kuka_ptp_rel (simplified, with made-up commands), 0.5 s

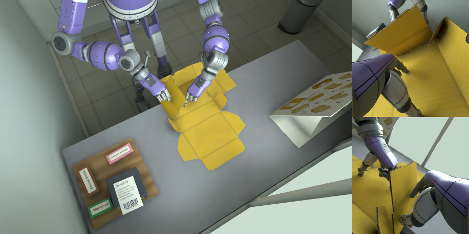R joints 31 40 -38 116 17 -49 39, 464 -105 62, 19 22 -96, 94 24 24, 30, tips 16 16 124, 14 78 126, 6 43 74, -10 40 66. L joints 54 17 -39 76 59 -67 -46, 508 29 13, 1 -1 -100, -30 95 -1, 72, tips 15 14 122, 15 -103 124, 6 -44 75, -10 -40 66. Torso joints 479. Base. Camera 920 -320 935, -35 22 -91, 48 88 3

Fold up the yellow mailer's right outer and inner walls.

R: PTP_REL {A1 -2.84, A2 13.66, A3 4.96, A4 -0.10, A5 11.76, A6 8.02, A7 -2.12}
R: GRIP(29.6)
L: PTP_REL {A1 0.01, A2 0.06, A3 0.00, A4 0.23, A5 -0.03, A6 -0.12, A7 0.18}
L: GRIP(57.4)
L: SET_thumb({thumb_x 1.5, thumb_y -4.6, thumb_z 1.5})
L: SET_index({index_x -1.0, index_y 0.9, index_z 0.5})
